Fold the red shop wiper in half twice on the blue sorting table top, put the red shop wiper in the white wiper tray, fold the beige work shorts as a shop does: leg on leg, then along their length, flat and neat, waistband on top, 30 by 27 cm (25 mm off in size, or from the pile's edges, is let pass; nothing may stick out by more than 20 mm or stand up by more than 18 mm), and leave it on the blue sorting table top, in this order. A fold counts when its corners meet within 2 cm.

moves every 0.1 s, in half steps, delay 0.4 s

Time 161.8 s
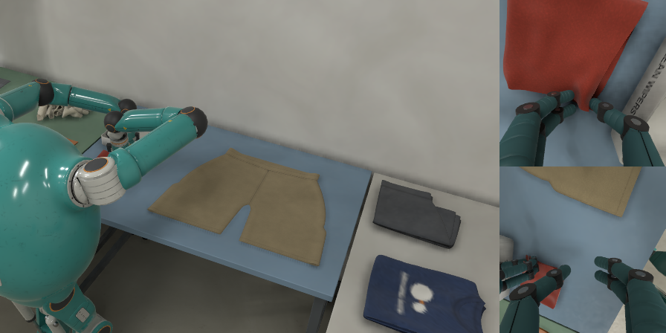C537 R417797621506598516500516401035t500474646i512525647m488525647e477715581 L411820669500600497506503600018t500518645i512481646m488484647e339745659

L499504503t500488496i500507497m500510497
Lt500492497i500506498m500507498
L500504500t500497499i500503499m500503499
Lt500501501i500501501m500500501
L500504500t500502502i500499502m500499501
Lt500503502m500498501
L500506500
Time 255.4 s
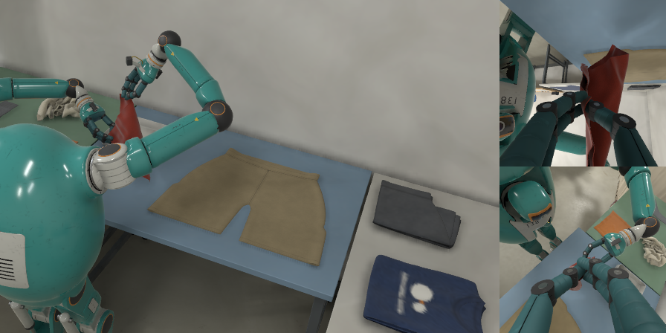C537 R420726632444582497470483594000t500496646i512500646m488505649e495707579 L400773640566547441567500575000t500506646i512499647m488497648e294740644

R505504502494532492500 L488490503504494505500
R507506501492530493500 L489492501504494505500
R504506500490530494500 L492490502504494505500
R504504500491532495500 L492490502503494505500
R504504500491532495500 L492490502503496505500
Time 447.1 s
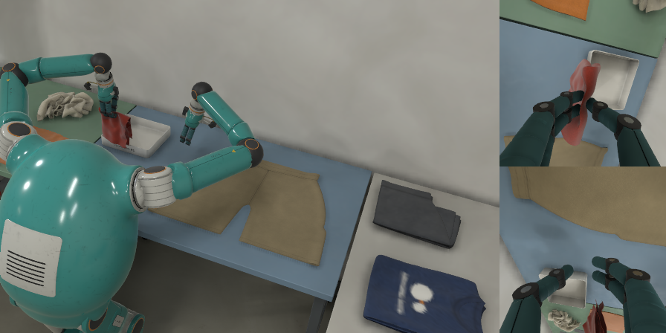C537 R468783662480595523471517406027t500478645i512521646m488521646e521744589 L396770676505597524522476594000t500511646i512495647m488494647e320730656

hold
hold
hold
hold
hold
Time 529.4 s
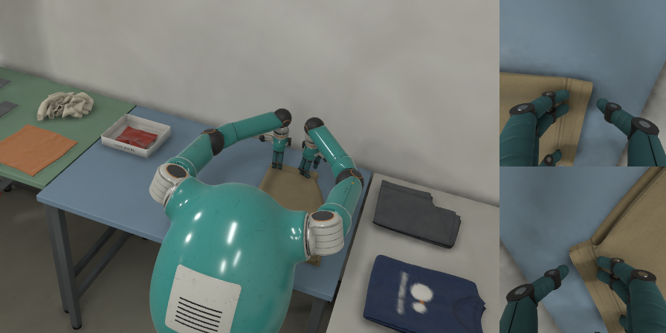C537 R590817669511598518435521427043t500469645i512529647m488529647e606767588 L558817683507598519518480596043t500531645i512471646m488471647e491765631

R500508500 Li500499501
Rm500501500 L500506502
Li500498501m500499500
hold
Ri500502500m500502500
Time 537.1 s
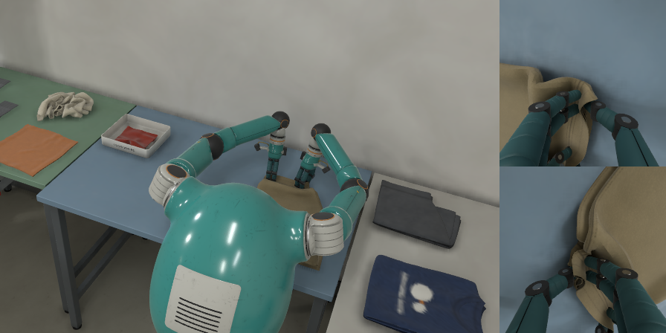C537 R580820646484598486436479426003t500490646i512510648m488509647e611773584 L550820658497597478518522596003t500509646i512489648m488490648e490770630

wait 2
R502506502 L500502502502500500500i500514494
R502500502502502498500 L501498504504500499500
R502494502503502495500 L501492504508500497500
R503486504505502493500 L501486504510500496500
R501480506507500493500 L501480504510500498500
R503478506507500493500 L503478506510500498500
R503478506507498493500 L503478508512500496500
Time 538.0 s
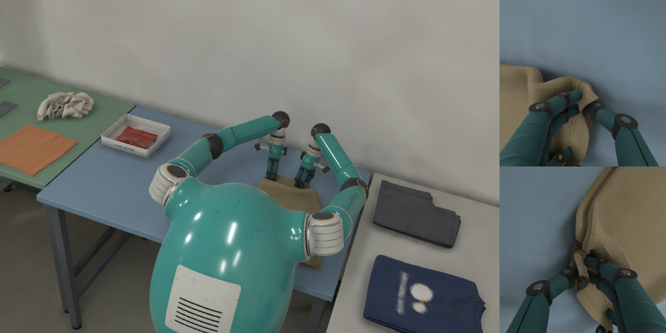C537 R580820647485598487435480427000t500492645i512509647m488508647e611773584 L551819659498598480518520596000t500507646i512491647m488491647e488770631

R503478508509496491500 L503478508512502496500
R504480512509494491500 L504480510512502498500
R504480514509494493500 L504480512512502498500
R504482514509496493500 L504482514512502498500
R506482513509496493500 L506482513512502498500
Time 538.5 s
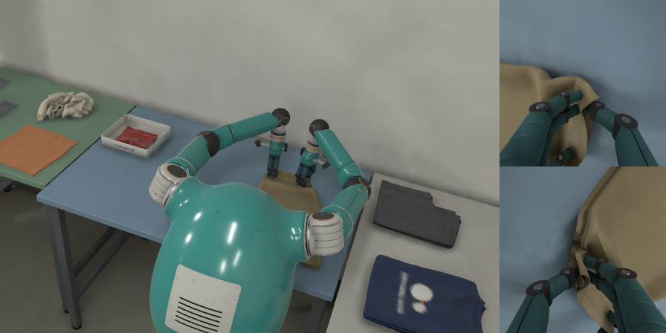C537 R581814648492599493435489425000t500492645i512508647m488508647e612770584 L551813661501600490519509598000t500507646i512492647m488491647e485768632

R504482514509494493500 L506484513512502498500
R504486514507496493500 L504486514510502496500
R504492512505498495500 L502490512508502497500
R503494508504498497500 L502492510
R503496504504498497500 L503496504502500500500
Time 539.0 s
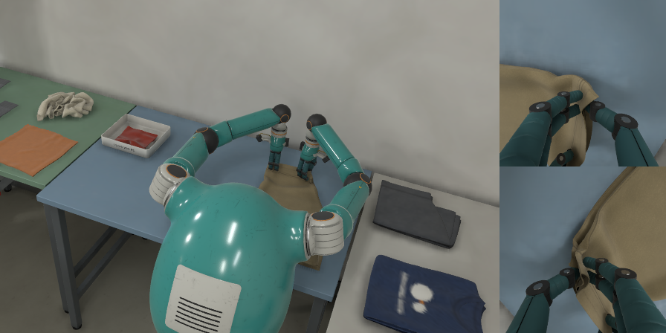C537 R582809652499600502438501422000t500492645i512508647m488508647e612766585 L553808664502600502521498598000t500508646i512492647m488491647e485765633

hold
R500500500500500500500
hold
hold
R500498502 L500498502502500500500
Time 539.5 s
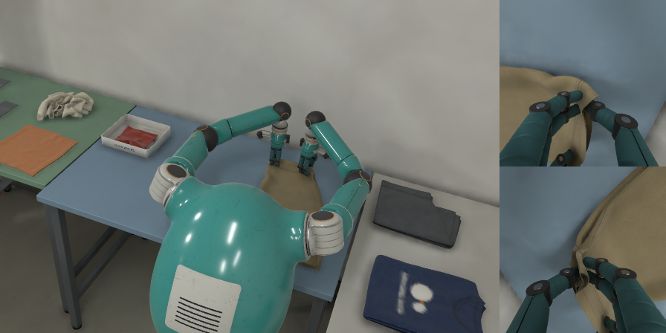C537 R583807655503600506440507420000t500492645i512508647m488508647e612765585 L554806667504600507522493597000t500507646i512492647m488491647e485764633

R501496506502498498500 L501496506
R502492510504498497500 L504492510504502499500
R502488510506498497500 L505488509506502499500
R504484512507498495500 L506486511508502499500
R504482514507496495500 L504484514510502498500m500513495
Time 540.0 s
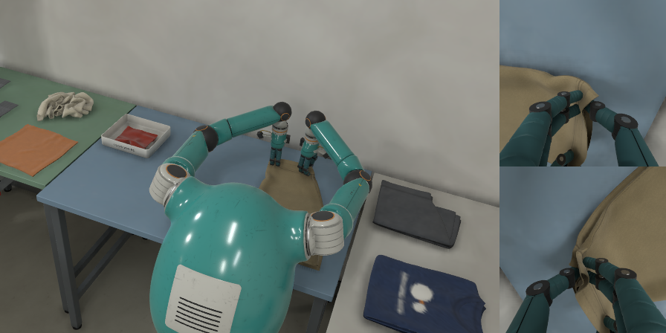C537 R583806655504600507441508420000t500492645i512508647m488508647e612765586 L554805667504600508522492597000t500507646i512492647m488491647e485764633

R502480512507496495500 L504482512510502498500
R502480512509496493500 L504480510510502498500
R502480510509496495500 L503480508510502498500
R503478506507496495500 L503480506508502497500
R503478506505498495500 L503480506506502497500
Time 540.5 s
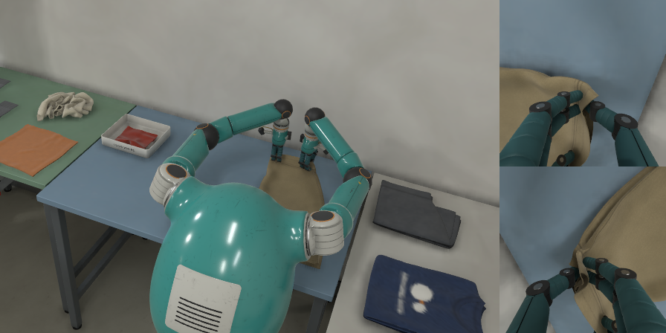C537 R584801659508599514444516419000t500492645i512508647m488507647e611762586 L555801671505599516524483596000t500508646i512492647m488491647e485761633

R501478506506498497500 L503478506506502499500
R501478504506496497500 L501478504506502499500
R502476502 L501478504506500499500
R500478502504498497500 L500478502504500499500
R500482502504498497500 L500480500504502497500
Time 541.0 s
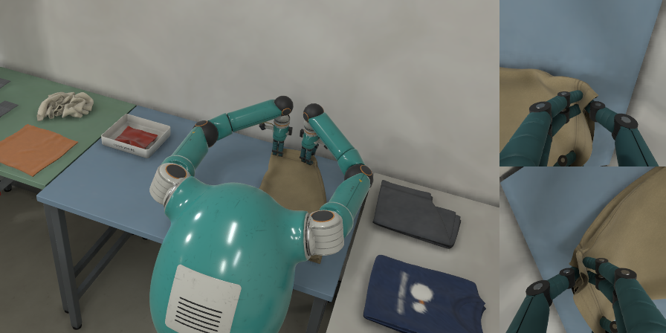C537 R584796661511597520447523419000t500492645i512508647m488507647e612759586 L556796672507597522525477594000t500508646i512492647m488492647e484759634

R500486500 L500486500
R500490500502498500500 L500492502502500500500
hold
hold
hold
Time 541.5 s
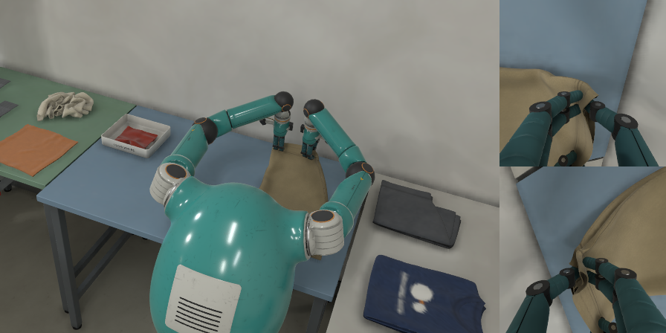C537 R585791661513596523449526418000t500492645i512508647m488507647e612757586 L556790673509596526526473593000t500508646i512492647m488492647e483756634

R500496498502500498500 L499496496502500500500
R497492494504498497500 L497490492504500499500
R496486490505498495500 L495486491506502497500
R496484488507496495500 L494484489508502497500
R496482488507496495500 L494484487508502497500
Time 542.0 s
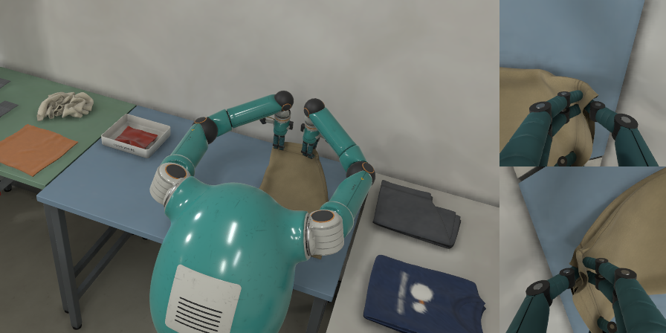C537 R585790661513596525450528418000t500492645i512508647m488507647e613757586 L556789673509596527526472592000t500508646i512492647m488492647e483756634

R496484486507496495500 L496484484508502499500
R496482486507496495500 L496482486510500498500
R496484488507496495500 L496482488510500496500
R495486491506496497500 L496486490506502497500e486490502
R497490494504498497500 L497490492504502499500
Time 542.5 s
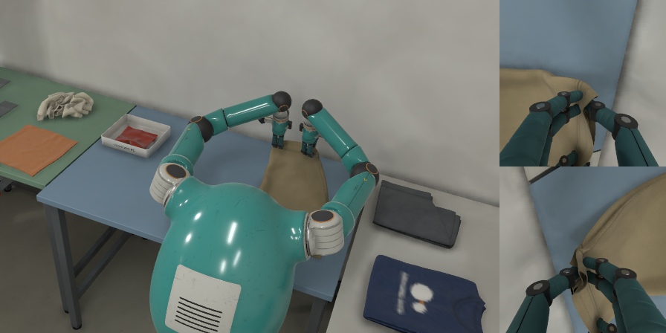C537 R584785658517593532454536419000t500492645i512508647m488507647e616756584 L555785669512593534527464589000t500508646i512492647m488492647e479756635

R500494498
hold
hold
hold
B499500500
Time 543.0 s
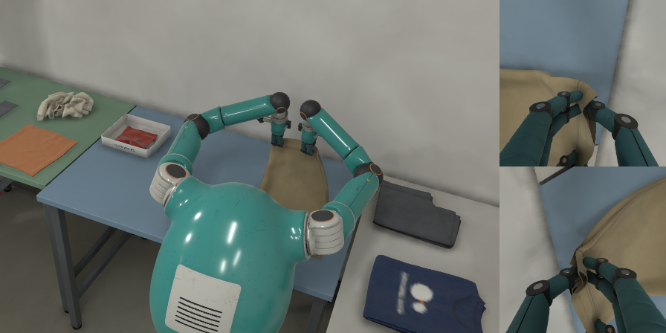C537 R583782656518591536457541419000t500492645i512508647m488507647e618755583 L554782667513591538527459587000t500508646i512492647m488492647e477754635

B494500500
B483500500
B471500500
B460499500
R497496494502498500500 B451499499
R499498496 B444499499
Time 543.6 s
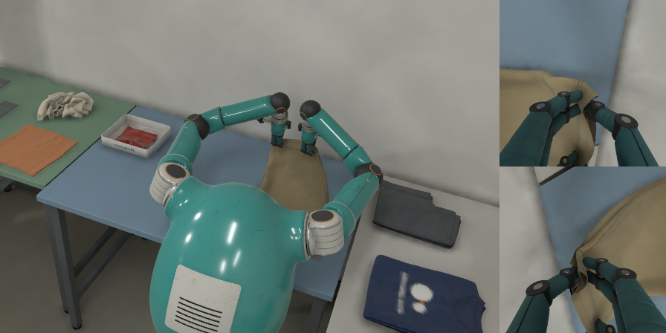C537 R583783655518592536457540419000t500492645i512508647m488507647e617755580 L554782666513592538527460588000t500508646i512492647m488492647e476754632

B440499500
B437499500
B436500500
B438500500
B443499499
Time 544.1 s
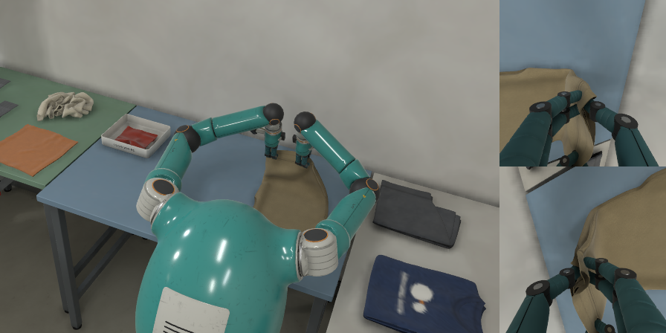C537 R574783630518591537458541419000t500492645i512508647m488507647e608755553 L545782642513592538527460587000t500508646i512492647m488492647e467754606

B449499499
B457499500
B467499500
B478500500
B489500500
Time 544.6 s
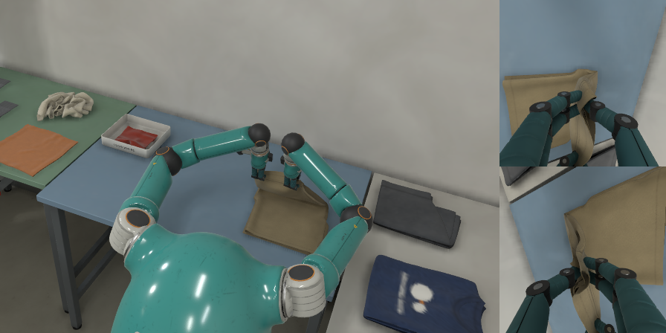C537 R563782598518591537458541419000t500492645i512508647m488507647e597755522 L534781609514591538527459587000t500508646i512492647m488492647e456754575

hold
hold
hold
hold
hold
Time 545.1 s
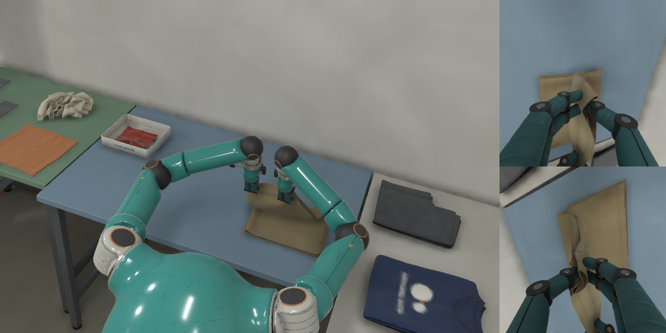C537 R558782585518591537458541419000t500492645i512508647m488507647e594755512 L529782597514591538527459587000t500508646i512492647m488492647e452754565

hold
hold
R500502498 L500502498
R499506494502500500500 L499506494502500500500
R498510490504500497500 L496510490506500499500
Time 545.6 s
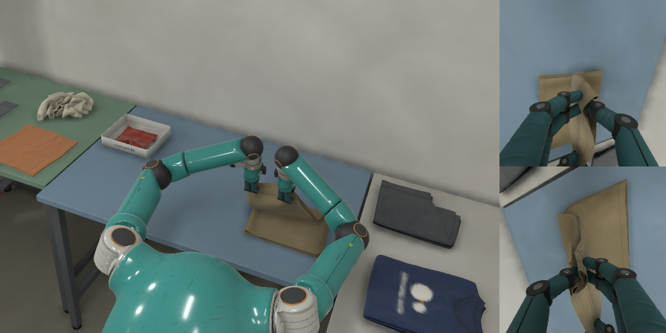C537 R558782586518591537457541419000t500492645i512508647m488507647e594755512 L530782597513591538527460587000t500508646i512492647m488492647e452754565

R496512488506500497500 L496512488506500497500
R494514485508500497500 L496514486506500497500
R495518483507500495500 L494518485508500499500
R495522481507500495500 L493522483510500498500
R495522481508500497500 L495522481510500496500
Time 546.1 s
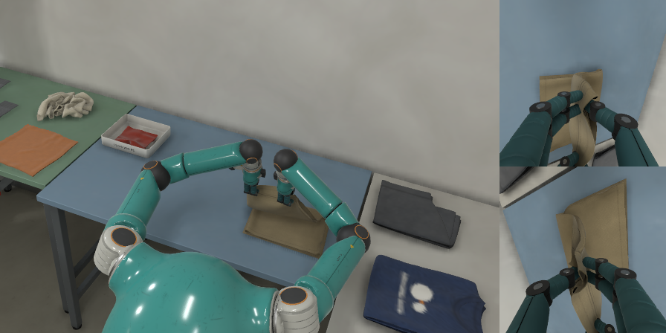C537 R558784584519590539458543420000t500492645i512508647m488507647e595757511 L529784595514590541527457586000t500508646i512492647m488492647e450756565

R495522481508500497500 L495522481510500496500
R495522481509500494500 L495522481510500496500
R495524481509500494500 L495524481508498497500
R495524481508500497500 L495524483508498497500
R493522483508500497500 L495524483510500496500
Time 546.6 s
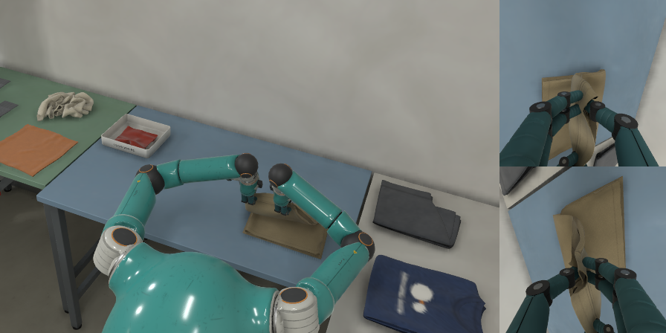C537 R557790579522586546460551424000t500492645i512508647m488507647e599762508 L528789591517586549525448582000t500508646i512492647m488492647e446760566

R493524483509500494500 L493524483510500496500
R495524483509500494500 L495524483510500496500
R495524483509500494500 L495524483510500498500
R495524483509500494500 L495524483510500498500
R495526483507500495500 L495526483510500496500
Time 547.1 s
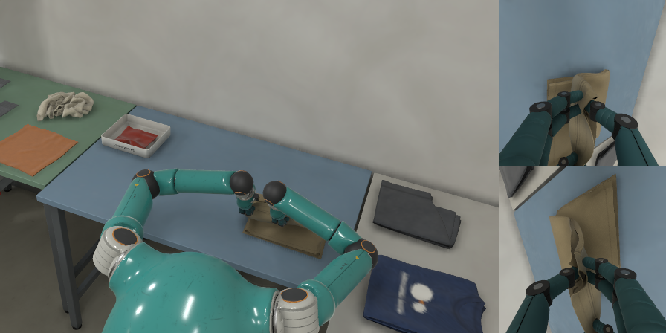C537 R555796574526580553463559429000t500492645i512508647m488507647e601766505 L526796586519580556523441577000t500508646i512492647m488492647e443765565

R496524485508500497500 L495526483508500497500
R496522485508500497500 L498522486508500497500
R498520486506500497500 L498518488506500499500
R498516490506500497500 L496514490506500499500
R497512492504500497500 L497512492
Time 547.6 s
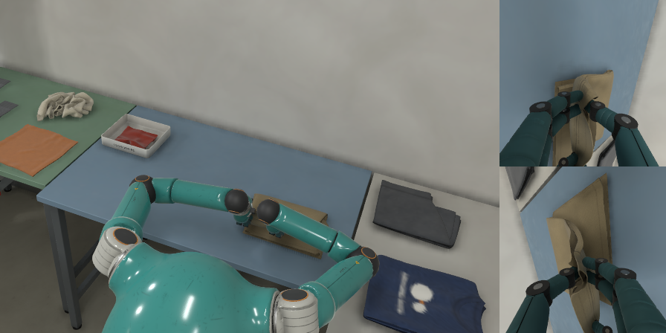C537 R554803570529574560465567434000t500492645i512507647m488507647e603771502 L525803581521574563521433571000t500508646i512493647m488492647e442770565

R497508494502500498500 L497510494504500499500
R500504498
hold
hold
hold
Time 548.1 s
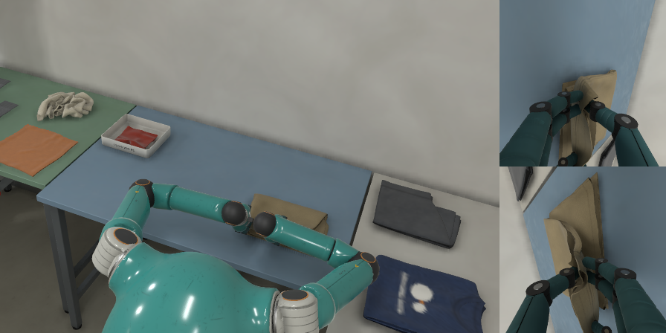C537 R553807567531571563467570437000t500492645i512507647m488507647e603774501 L525806579522571567520429568000t500508646i512493647m488492647e442773564

R500500498502500500500 L500500500
R500502498 L500502498
R499504496502500498500 L499506494502500498500
R497506494 L499508492
R497508492504498499500 L497508492504502499500
R499508492504498499500 L497508494504502499500
R499510492504500497500 L499508494
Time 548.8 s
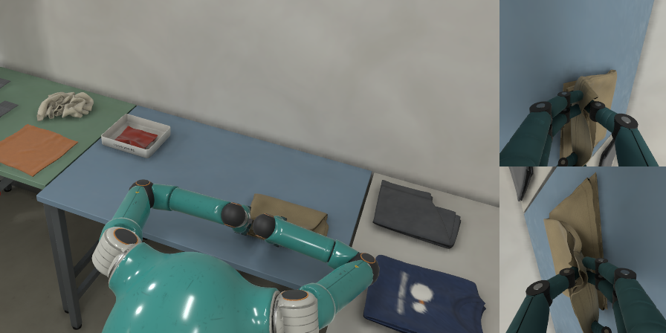C537 R553808567532570564468571438000t500492645i512507647m488507647e603775501 L525807578522570568520429567000t500508646i512493647m488492647e441774564

R497510494 L499508492502500498500
R497510494502498498500 L497510492504500497500
R499508494504498497500 L497510492504502499500
R499508492 L499510494504502499500
R499508494504498499500 L499508494
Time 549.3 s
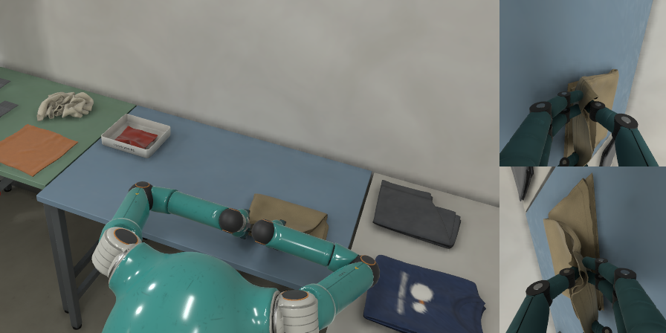C537 R553810565532568566469574440000t500492645i512507647m488507647e603777500 L524809577523569569520427566000t500508646i512493647m488492647e441776563

R497510494 L497510492504500499500
R497510494502500498500 L497510492
R497510494504500497500 L499510494502500498500
R499510494 L499508496502500498500
R499510494502500500500 L497510494502500500500
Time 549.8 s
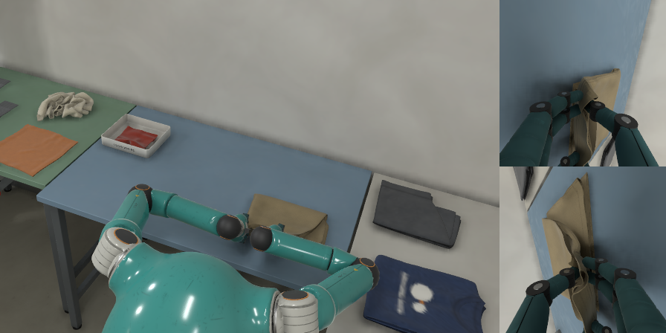C537 R552812563532565569471576442000t500492645i512507647m488507647e604778499 L524812575525566571520425563000t500508646i512493647m488492647e441778563

R497510494502500498500 L497510494502500500500
R497510494502500498500 L499510494502500500500
R499510494502500500500 L499510494502500500500
R499510494502500500500 L499510496504500499500
R499510496 L499510496
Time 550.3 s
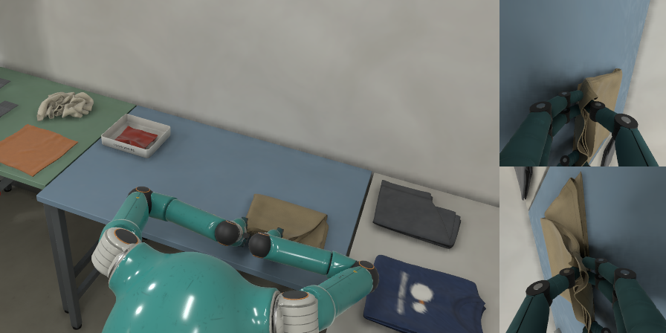C537 R552815562532563570472577443000t500492645i512507647m488507647e604780498 L523814573525564573519423561000t500508646i512493647m488492647e440780562

R497508496502500500500 L497508496
R500506498 L498506498
R500502498
hold
hold
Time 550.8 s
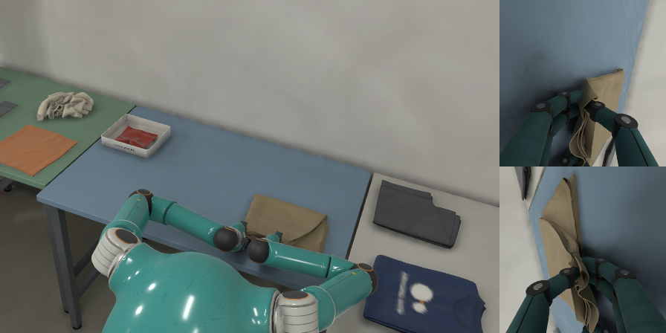C537 R551818561533562572473579445000t500492645i512507647m488507647e603782498 L523817572526562574519422559000t500508646i512493647m488492647e440782562

hold
R500496502500500498500t500512494i500491496m500490496 L500498500502502498500t500487493i500510495m500509495
R501494504t500502497i500499498m500499498 L500496502t500497497i500501498m500501498
R501494504t500492500i500508500m500508500 L501496504t500508500i500492500m500492500
R503494504t500490500i500510500m500511500 L503494504t500511500i500490500m500490500
R502494502t500489501i500511500m500512500 L502494502t500512501i500489501m500489501
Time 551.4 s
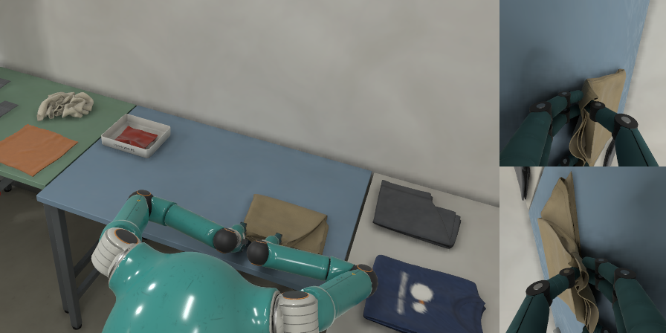C537 R551818561533561572473579445000t500492645i512507647m488507647e603782498 L523817572526562574519421559000t500508646i512493647m488492646e440782561

R502494502t500494501i500506501m500507501 L500494502t500507500i500494500m500494500
R500496500498500500500i500503500m500502500 L498496498498500500500m500498500
R499498496496500503500 L497498494496500503500
R496500488496500503500t500501500m500499500 L496500490496500503500t500499500
R496502485496500503500 L496500486496500501500
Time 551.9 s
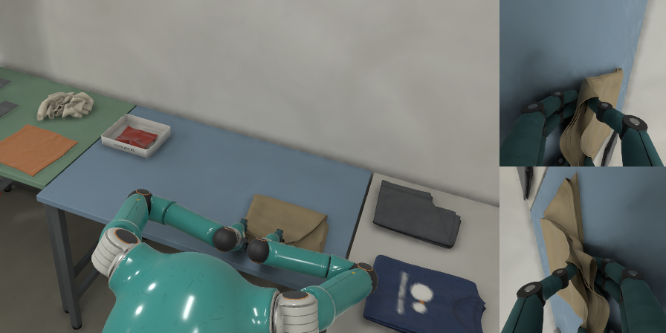C537 R552816561533561572473579445021t500480645i512518647m488519647e604781498 L523816573527561574519421559021t500520646i512482647m488481646e440781562

R493502483494500503500 L493502483494500501500
R493502481492500503500 L493502481492500503500
R493502481490500504500i500499500 L493502481492500503500
R493502481490500504500 L493500481490500504500
R493500481492500503500 L493500481490500504500
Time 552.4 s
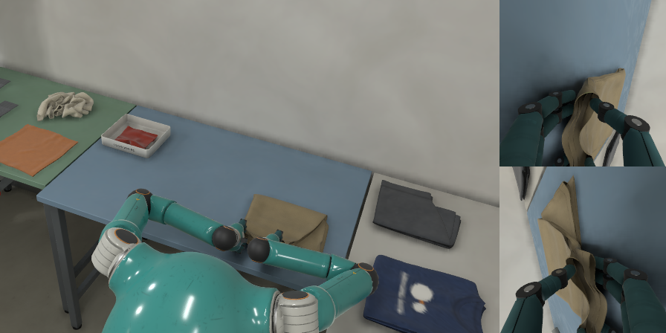C537 R551816558532565569472576442021t500481646i512519646m488518647e604781498 L522816570526565572520424562020t500519645i512482646m488481646e440781562

R493498481492500503500 L493498481492500503500
R493494483491500506500 L493494483492500503500
R494490485491500506500 L494492485490500504500
R496486488492500503500e501484506 L496486488490500504500
R497482492492500503500e503474508 L497482492492500503500e505476507
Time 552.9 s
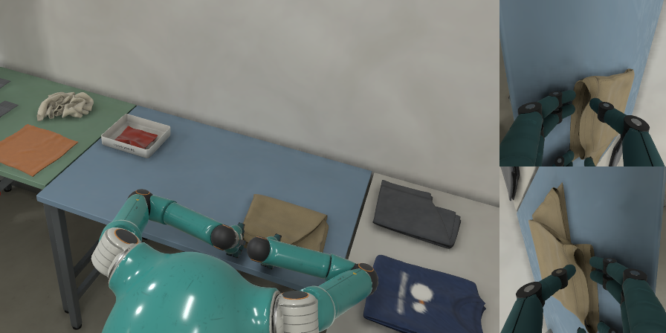C537 R549817552530571564470570436020t500481646i512518646m488518647e604782498 L520816564524571566522430568020t500519645i512482646m488481646e440781562

R499478494490500504500e504470510 L497478496492498503500e504466512
R500474498490500504500e504468510 L498474498490498504500e504464510
R500474502493500505500e505466507 L500474502490500504500e502464510
R501474504493500505500e505464505 L503474504492500503500e501464508
R503476506492500503500e505466505 L503478506494500501500e499468506
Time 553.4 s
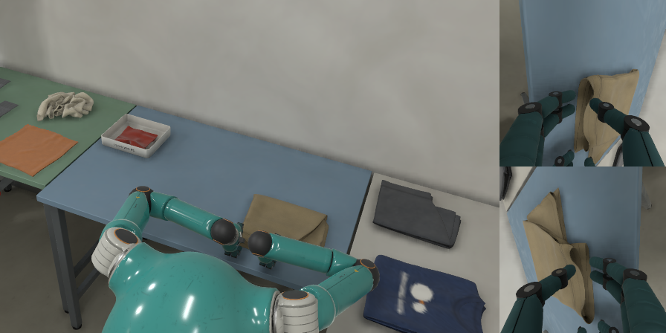C537 R548812549526578557467563430020t500481646i512518646m488518647e604777499 L518812561521578559524437574020t500519645i512482646m488481646e441777563

R501480506e503470506 L503480506494500501500e499472506
R500490502e502484502 L500490502e499484504
hold
hold
R500502500498500500500
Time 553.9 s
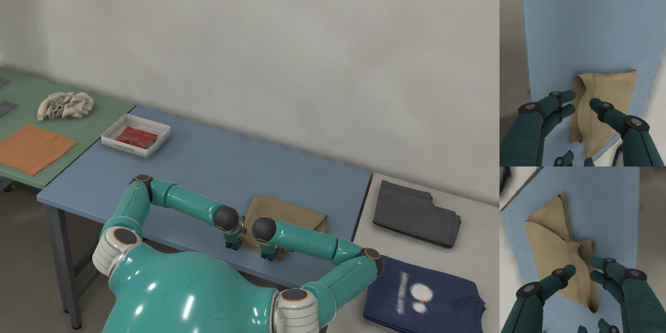C537 R548806550524581553465558426020t500481646i512518646m488518647e605768501 L519806562520581554525442578020t500519645i512482646m488481646e442768565

hold
hold
R500496502498502502500t500503500i500497500m500497500e504492499 L498496502498498500500t500497500i500503500m500504500
R503492504496504503500t500504498i500498499m500497499e502480502 L499494504494498501500t500496499i500502500m500502500e498480502
R505490507493504505500t500502500i500498500m500497500e502474502 L499490506492496503500t500498500i500503500m500502500e499470504
